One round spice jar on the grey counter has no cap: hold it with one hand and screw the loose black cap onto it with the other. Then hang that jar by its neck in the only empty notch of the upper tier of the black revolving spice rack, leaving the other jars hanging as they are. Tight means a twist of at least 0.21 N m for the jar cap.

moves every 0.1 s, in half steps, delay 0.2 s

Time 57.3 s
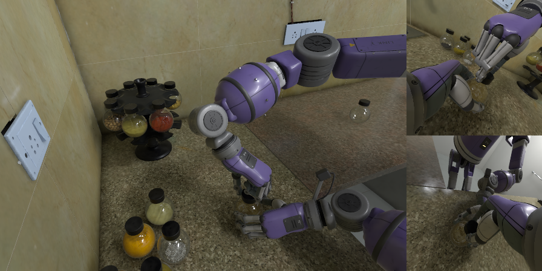C534 R525609345500600500586500449021t514519624i517567625m506543570r490540562e562541387 L525623346447550569579500561063t515491624i521414625m504413625r488418621e613589268

R500502500499600502500m500500497r500501497
R500500500499598502500e543476589
R499502502498592499500t505521495m500500497r500501497
R498502499498580499500t508521496m500500497
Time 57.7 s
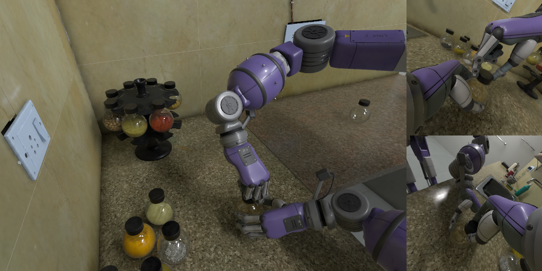C534 R525610345500600501533501406020t511520624i516567625m506543566r490541559e570538406 L525623346447550569579500561063t515491624i521414625m504413625r488418621e613589268

R498500499499564502500t511521496r500501498
R498500499499552502500t513521496m500501498 Lt503477497
R498502499498542499500t514522495r500501499
R500502500498532499500
